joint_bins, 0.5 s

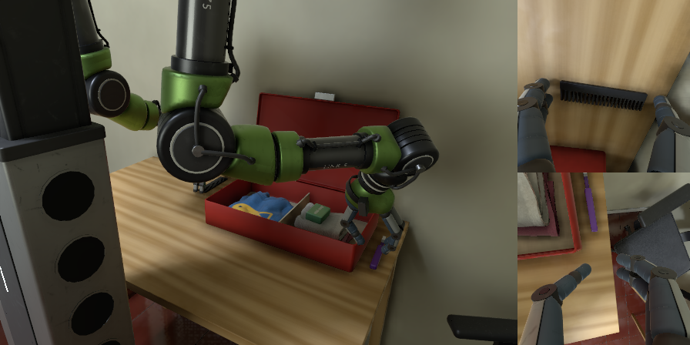R joints 39 -15 105 32 -105 44, 351 -354 117, 26 -11 -96, 10 -99 14, 36, tips 0 -27 146, 12 26 147, -12 26 147. L joints 4 2 72 -12 -34 -165, 517 269 18, 0 3 -100, 98 21 0, 126, tips 0 82 142, 12 -81 143, -12 -80 143. Torso joints 766. Base. Camera -294 -544 527, 74 56 -39, 61 -79 2

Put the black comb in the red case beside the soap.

128 128 128 128 128 128 72 128 128 128 128 128 128 128 128 128 128 128 126 127 129 129 255 128 123 130 128 134 131 128 130 130 128 128 128 128
